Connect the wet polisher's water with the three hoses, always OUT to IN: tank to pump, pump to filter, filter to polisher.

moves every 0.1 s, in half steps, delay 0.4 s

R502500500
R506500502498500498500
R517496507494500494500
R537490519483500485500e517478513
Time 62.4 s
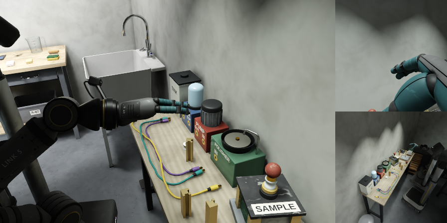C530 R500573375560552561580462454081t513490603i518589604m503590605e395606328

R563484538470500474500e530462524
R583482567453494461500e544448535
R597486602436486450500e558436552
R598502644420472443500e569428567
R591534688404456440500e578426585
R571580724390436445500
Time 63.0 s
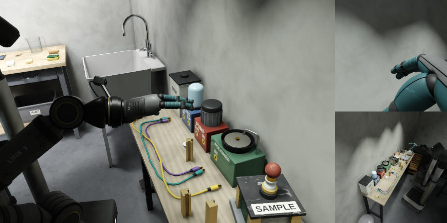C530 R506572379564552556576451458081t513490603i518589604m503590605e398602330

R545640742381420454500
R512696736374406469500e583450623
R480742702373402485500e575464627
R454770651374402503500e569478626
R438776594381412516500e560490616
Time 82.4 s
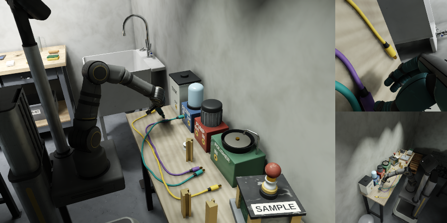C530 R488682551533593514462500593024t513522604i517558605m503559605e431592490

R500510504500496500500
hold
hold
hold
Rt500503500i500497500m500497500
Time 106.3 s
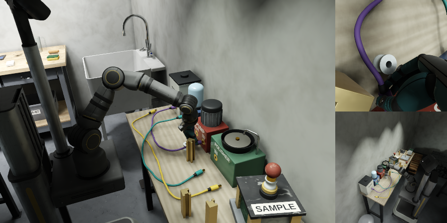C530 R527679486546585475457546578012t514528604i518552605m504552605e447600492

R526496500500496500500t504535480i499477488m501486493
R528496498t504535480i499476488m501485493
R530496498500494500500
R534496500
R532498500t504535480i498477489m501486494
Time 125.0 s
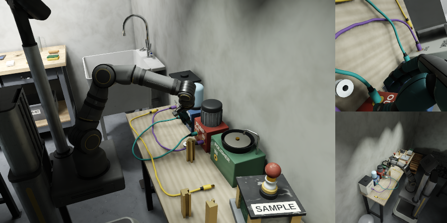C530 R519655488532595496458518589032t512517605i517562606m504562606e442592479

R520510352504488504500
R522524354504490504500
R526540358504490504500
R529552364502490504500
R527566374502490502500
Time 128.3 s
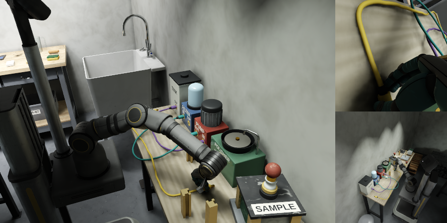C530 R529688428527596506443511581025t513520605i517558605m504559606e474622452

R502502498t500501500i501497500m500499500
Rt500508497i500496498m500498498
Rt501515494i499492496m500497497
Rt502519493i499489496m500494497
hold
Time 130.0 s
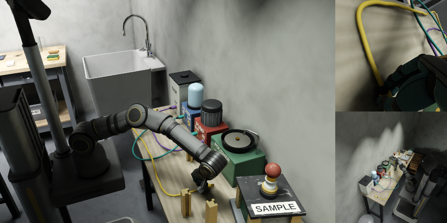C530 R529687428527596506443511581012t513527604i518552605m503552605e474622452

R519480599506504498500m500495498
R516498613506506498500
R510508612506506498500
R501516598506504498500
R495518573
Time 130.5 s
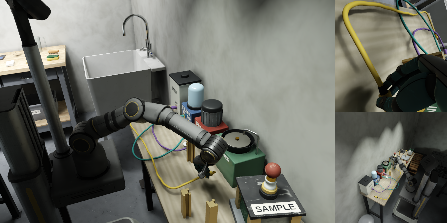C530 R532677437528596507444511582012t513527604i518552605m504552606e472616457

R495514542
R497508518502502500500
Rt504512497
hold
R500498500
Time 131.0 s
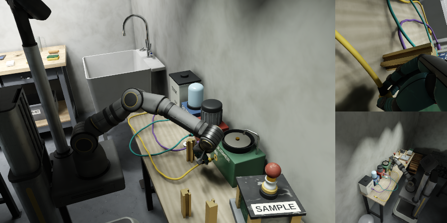C530 R532679455530595509446509584012t511527604i518551605m504552606e469612467

hold
hold
R502498502498504502500
R504498502498508506500t504513496i499494498
R506496504497512508500
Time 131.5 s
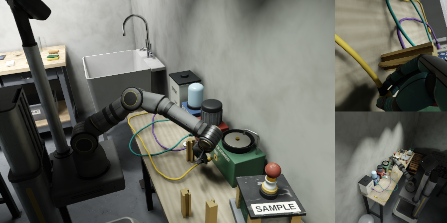C530 R532679456530595509446509584012t512527605i518551605m504552605e469612467

R508496503497512508500i499493498m500494498
R510496505t504515494i499492497m500494497
R512498505498506504500t504517494i499491497m500493497
R514500505t505518494
R514500505
R516500505
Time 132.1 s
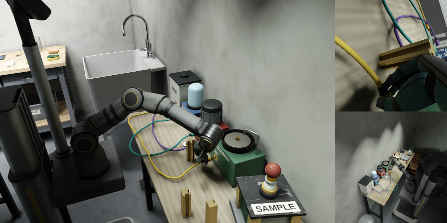C530 R533679456527596506451508587012t512527605i518551605m504552605e469612467

R516498505
hold
Rt501516494i500489496
R510500503
Rt499514494i499487495m500492497
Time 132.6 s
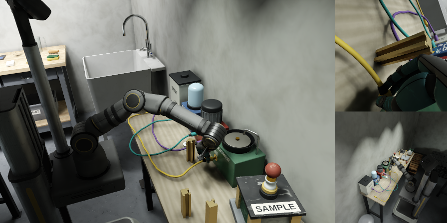C530 R535679457525597505452508587011t515528604i517552605m504552605e471615467

hold
hold
hold
R498500498t497514495
R488500495
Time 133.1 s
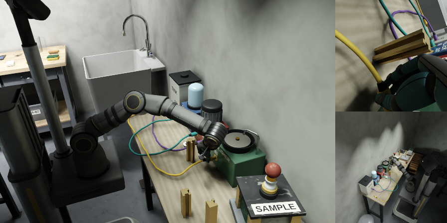C530 R536679457525597505452508587011t517529604i518554605m504552605e471615466

R479502491
R475504490
R479502491t500511496i500493498m501494498
hold
Ri499494499
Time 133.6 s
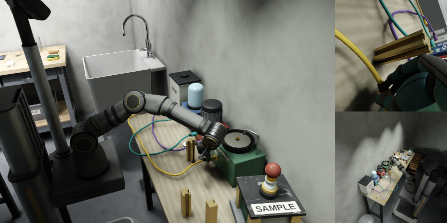C530 R535679457525597505452508588011t513528604i518552605m503552605e470614467

Rt502512496
hold
hold
hold
R502498502494504498500
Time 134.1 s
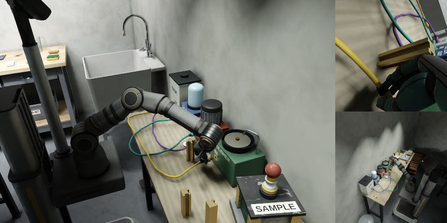C530 R532679456526597505452508588012t512527604i518551605m504552605e469612467

R504498504488508499500
R507498508484512497500
R509498509482512497500
R511498509
R513498507
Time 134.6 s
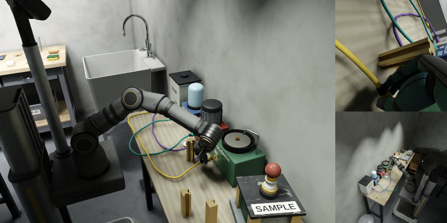C530 R533679456526596503454510588012t512527604i517551606m504552605e468611468

R515500507
R516500505t503513496i500494497
R516500505t503515495i500493497m500493497
R516500505t503517495i500492497
Rt503517494i499491497
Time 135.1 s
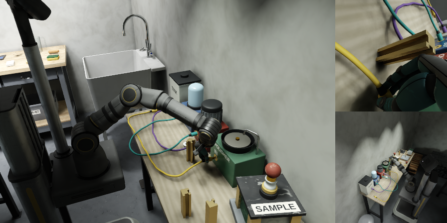C530 R535679457527596494458518589012t512527604i517551606m504552605e467611471

hold
Ri499490496m500492497
hold
hold
R512498501500500500500t502525489i499483493m500489495
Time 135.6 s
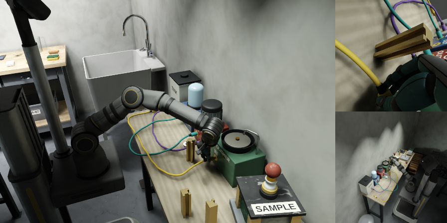C530 R536679458527596494458517589012t514528604i518552605m504552605e469613471

R520498501498498500500t504534481i498477489m500485493
R526498500t504534481i498476489
R530500500498496500500i497476488
R530498500500496500500m501484492
R532500502500496500500t503534480m501486493
R532500502
hold
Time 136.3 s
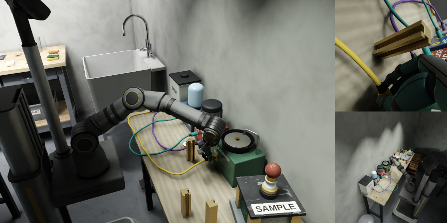C530 R538679458526596493457518589010t514529604i519552605m503552605e470615470

hold
hold
hold
R510500501t502528484i496474488m501484493
R502502502t501523488i496477491m500485495
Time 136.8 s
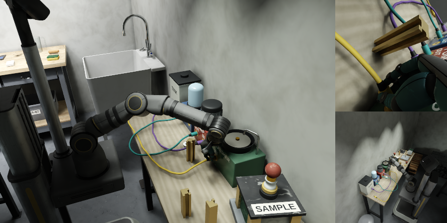C530 R540679458524597494454517587010t515533603i520555606m503555606e472618468

R494502500t500520490i496480492m500487495
R488502501t500518492i498481493m500488496
Rt502517493i501483494
R494500500t502517493i500485495m501490497
Rt502517493i499488496m500492497
Ri499489496m500493497
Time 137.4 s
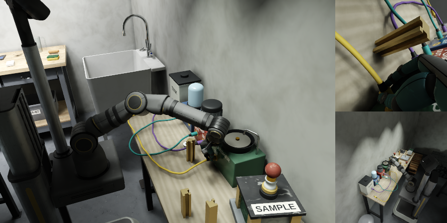C530 R539679458525597494454517587011t513531603i516554606m503555606e471616469

Rt502517493
hold
Rt501509497i500495498m500497499
Rt501500500i501500500m500500501
Rt500499500i500501500m500501500
Rt500499500i500502500m500502500
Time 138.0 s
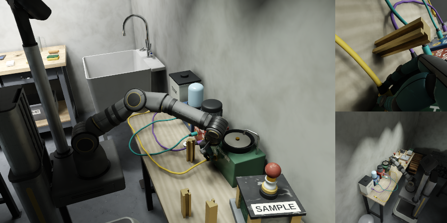C530 R539679458526596494455518588012t513528604i518552605m503553606e470615470

Rt500499500i500502500m500502499
R498500498t501498500i500503500m500503500
Rt501491500i500507500m500507500
Rt500492500m501505500
R500500500
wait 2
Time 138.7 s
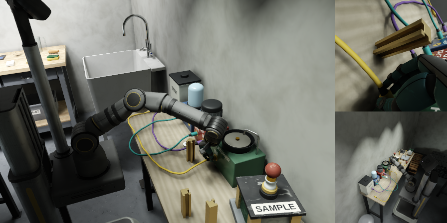C530 R538679458526596494455518588021t513524604i518557605m503558606e470615470

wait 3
R498488498
R494466494
R487436493502500500500
R481410491504500500500
R472390498506500498500
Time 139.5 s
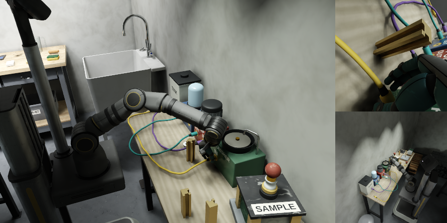C530 R538678458526596494455518588031t513518604i518561605m504561606e470615470

R462378509510500497500
R450388531510500497500
R440412562512502497500
R432444593510500497500
R430472613510502497500
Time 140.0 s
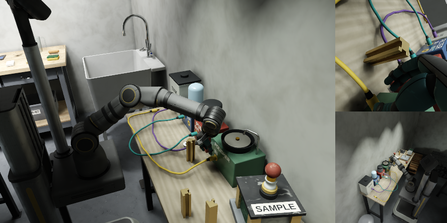C530 R535663457527596496455516588031t513518604i518561605m504561606e465607469

R428490621508500499500
R428500625508500499500
R431504627508500499500
R431508627
R432510627506502500500
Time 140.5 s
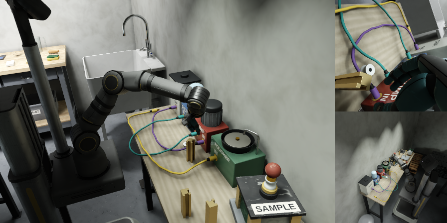C530 R522651474529596502457511589031t513518604i518561605m504561606e449594475

R432512627506500500500
R435514629506500500500
R435516629506500498500
R437520629506500498500
R437522629506502498500
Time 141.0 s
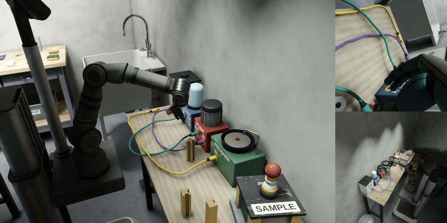C530 R509652499530595506457508590031t513518604i518561605m504561606e433587474

R439524628
R439524628506502500500
R439524628506500500500
R438524626506500500500
R438524626506500498500
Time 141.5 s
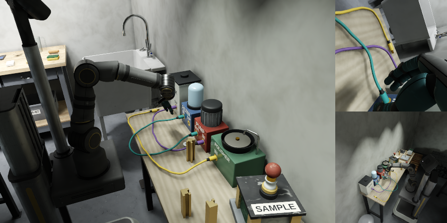C530 R497656524531595509458506590031t513518604i518561605m504561606e426585472

R439524628
R440526626506500498500e492516557
R440528624
R446536618506500500500
R451542612
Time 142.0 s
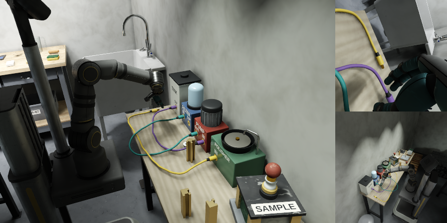C530 R485661549532594511458503591031t513518604i518561605m504561606e425586478

R459548597506502500500
R468552582
R478544558
R488528533
hold
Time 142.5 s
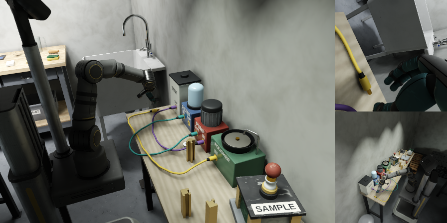C530 R475668573533593514459501591031t513518604i518561605m504561606e424591491

hold
hold
hold
R504518498500498500500
R504536496500496500500
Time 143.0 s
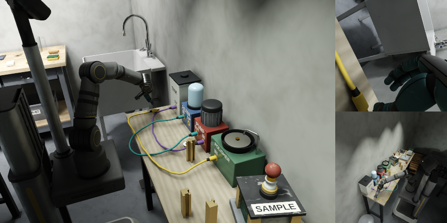C530 R472674580533593515459500591031t513518604i518561605m504561606e425594497

R504552496500494500500
R504556496
R504550498
R502542498
R502534498
R500530498
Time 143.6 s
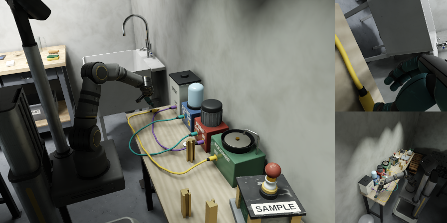C530 R472680580533593515457500590031t513518604i518561605m504561606e427596499

R502522498
hold
hold
Ri499500500
hold
